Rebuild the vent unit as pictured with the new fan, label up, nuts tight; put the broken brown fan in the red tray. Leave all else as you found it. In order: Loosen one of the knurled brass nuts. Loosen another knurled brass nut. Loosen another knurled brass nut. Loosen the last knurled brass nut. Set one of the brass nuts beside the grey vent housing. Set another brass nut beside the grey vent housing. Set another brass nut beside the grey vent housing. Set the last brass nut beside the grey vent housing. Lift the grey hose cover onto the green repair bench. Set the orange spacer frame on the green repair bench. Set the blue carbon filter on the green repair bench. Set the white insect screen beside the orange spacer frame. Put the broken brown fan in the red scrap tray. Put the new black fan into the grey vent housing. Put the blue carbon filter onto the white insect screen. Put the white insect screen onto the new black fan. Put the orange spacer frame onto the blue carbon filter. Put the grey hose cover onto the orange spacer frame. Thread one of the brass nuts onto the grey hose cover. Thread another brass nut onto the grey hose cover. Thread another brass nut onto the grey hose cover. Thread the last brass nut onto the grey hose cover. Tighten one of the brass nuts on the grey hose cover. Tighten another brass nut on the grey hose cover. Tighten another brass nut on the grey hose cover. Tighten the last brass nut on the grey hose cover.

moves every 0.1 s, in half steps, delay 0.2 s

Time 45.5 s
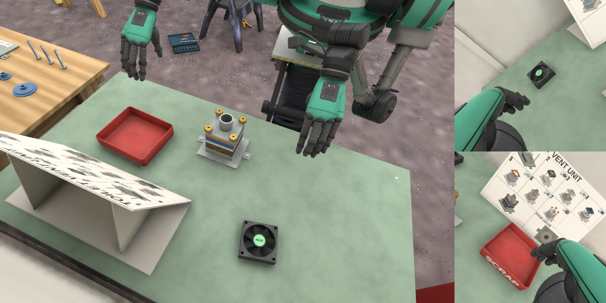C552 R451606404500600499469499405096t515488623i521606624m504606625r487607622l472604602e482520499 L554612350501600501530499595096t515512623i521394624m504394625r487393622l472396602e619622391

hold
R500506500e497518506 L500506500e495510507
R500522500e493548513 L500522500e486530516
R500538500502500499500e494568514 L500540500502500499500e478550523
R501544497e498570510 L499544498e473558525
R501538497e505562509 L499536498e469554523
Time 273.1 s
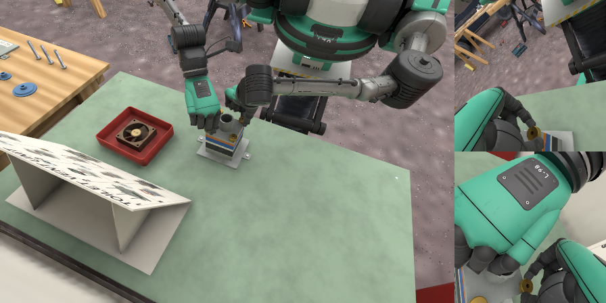C552 R495621361500600498532498405007t510531624i516560626m507544566r490541558l479541553e456574463 L519623371499600501509501400006t518468624i516438625m507456568r490460560l479460555e599576359

Lm500500497l500500498
Rt508517495i502483494m500501499 Lt498485495i503516494m500500499l500500499
R498500501501502502500t502506499i500494498m500501500r500500501l500500501 L498500501t499495499i501506499m500500501r500500501l500500501
Rt500499500i500501500m500500501r500499501 Lt500501500i500499500m500500502
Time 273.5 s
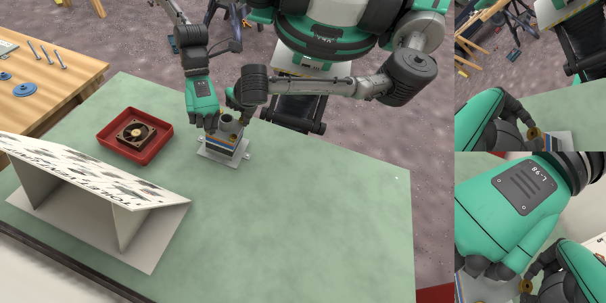C552 R495621360500600498529498404007t511530624i517560626m507544564r490542556l478542551e456574463 L519622371500600500506500400006t518468624i515438625m507456564r490459557l479459552e597576361

Rt500499500i500501500 Lt500501500i500499500r500501501
R498498501t500498500i500501500 L500498500t500501500i500499500
R499492503t501498500i500501500 L500492500t500502500i500498500
R501484502t501495500i500506499m500499501r500500501l500499501 L500484500t499506500i500495500m500500501r500500501l501500501e500486500
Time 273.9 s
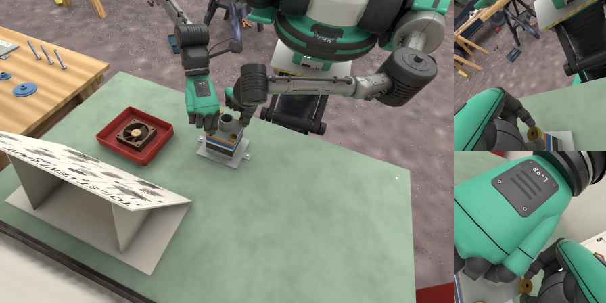C552 R495621360500600498529499404010t510528624i516563626m507545564r490541557l478542552e456574463 L519622371500600500506500400009t518470624i515436626m507456566r490460559l478459553e597576361

R501476502t502490500i499512499m500499505r500498503l501498503 L501476502t498511500i500489500m500500502r500500503l500500502e500480500
R500466500t503486500i499517499m500500506r500499506l500499502 L501468502t498515500i500485500r500501504e502472499
R497458504t503484500i499517500m500500506r500500504l501498503 L505456497t498517500i500483500m499500506e503464496
R493452508502496499500t502483500i499516500m499500505r500500502l501498503 L511446490500496500500t499518500i500483500m499500506r500500502l500500502e512466494
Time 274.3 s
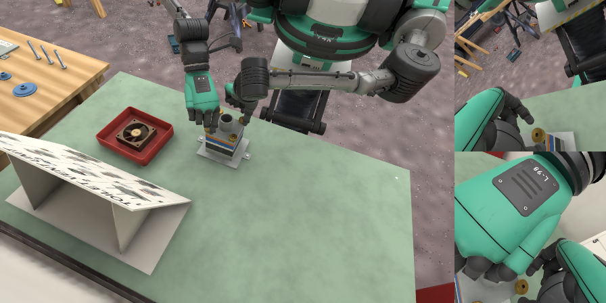C552 R494616361500600498528498404026t512518624i516575625m507544569r491539561l478540554e456572463 L519618371500600500506500400026t516481624i515424626m507456567r491460561l478459555e597571361

R477446525502482499500t501483500i500515500r500500502 L524446476500478500500t500518500i500483500m499500505r500500502e544478480
R461448543500466500500t501483500i500516500m500500502l500500502 L539452462500458500500t500518499i500484499e573488467
R450452555500456500500t501485498i501514498r500500502 L552456448500444500500t500514498i500487498m500500501r500500502l501501503e591490462
R444458558500454500500i500509498l500500501 L557458441501442502500r499499502e601486468
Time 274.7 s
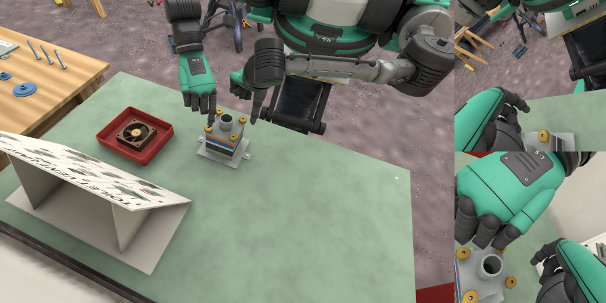C552 R489605366500600499541499409059t515496624i515597625m506543574r491540564l479538557e456570468 L524607366500600500522500402061t515504625i515401626m506457574r491461564l478459557e606566356

R451468550500460500500t500497499i500504499r499500502l500500501 L550466449503452501500l500501502e584486479
R465476536502470499500 L535474464502464499500r500499501
R480488522502484499500l500501501 L518488482500480500500
L506496495
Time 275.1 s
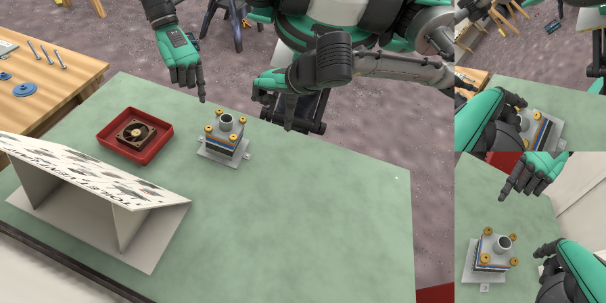C552 R480598377500600498565499424072t515488623i515606624m506543574r490540566l479538559e458568475 L534599355500600500555500417071t515512623i515396624m506457574r490460566l478461559e624563351

R498500501
L500500500
hold
hold
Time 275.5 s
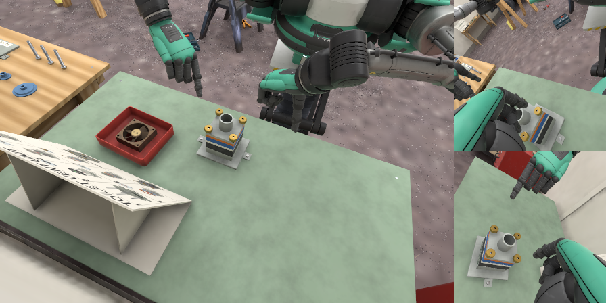C552 R479597378500600498567499425072t515488623i515606624m506543574r490540566l478539559e458568476 L535599354500600500558500418071t515512623i515396624m506457574r490460566l478461559e625563351

hold
hold
hold
hold
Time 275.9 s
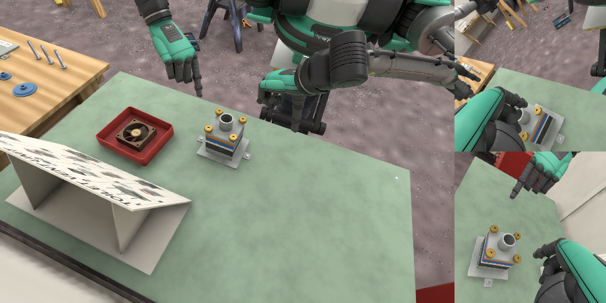C552 R479597378500600499567499425072t515488623i515606624m506543574r490540566l478539559e458568475 L535599354500600500557500418071t515512623i515396624m506457574r490460566l478461559e625563351

hold
hold
hold
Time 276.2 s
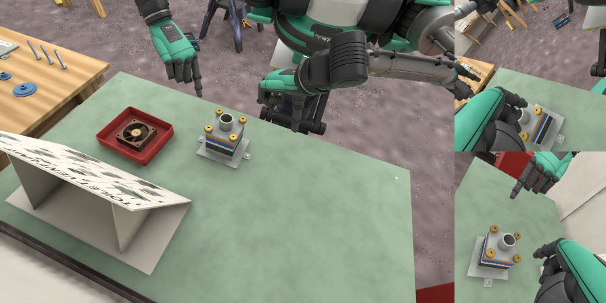C552 R479598377500600499567499425072t515488623i515606624m506543574r490540566l478539559e458568475 L535599354500600500557500418071t515512623i515396624m506457574r490460566l478461559e625563351

hold
hold
hold
hold
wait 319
done
